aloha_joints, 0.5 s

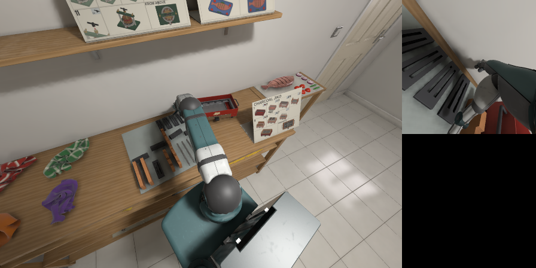R joints 20 78 56 7 -15, 760 -248 50, 0 -17 -99, 99 -13 3, 96, tips 13 -36 107, 21 129 107, 4 130 109. Torso joints 793. Base. Head -38 53. Camera -1 127 896, 47 -37 -80, -62 -79 0
[0.348, 1.354, 0.978, 0.119, -0.270, 1.00, 0.013, -0.036, 0.107, 0.021, 0.129, 0.107, 0.004, 0.130, 0.109, 0.793, 0.000, 0.000, 0.000, -0.664, 0.925]

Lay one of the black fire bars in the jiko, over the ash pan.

[0.349, 1.436, 0.916, 0.099, -0.270, 1.00, 0.015, -0.030, 0.112, 0.021, 0.121, 0.114, 0.004, 0.124, 0.113, 0.793, 0.000, 0.000, 0.000, -0.664, 0.924]
